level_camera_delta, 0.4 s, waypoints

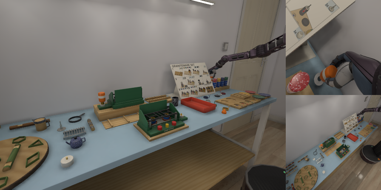R 672 233 1360, 0 100 1, -74 0 67, 31, tips 12 17 104, 20 60 105, 5 61 105, -8 34 48, -18 34 44. Base. Camera 355, 0 29 96, 100 1 0

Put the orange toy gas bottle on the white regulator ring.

R490410450499470501485t502522494i498488497m500491497r500500500l500501499 B500500500
